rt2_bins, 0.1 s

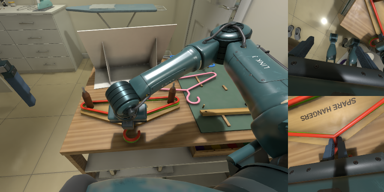R 389 -109 31, 33 -16 -93, -40 -92 1, 10. L 380 165 238, 0 0 -100, 0 -100 0, 110. Base. Head -24 43. Camera 105 -34 431, 67 -30 -68, -41 -91 0

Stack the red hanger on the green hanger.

0 128 128 128 128 128 128 203 128 128 128 128 128 128 0 128 128 128 128 128
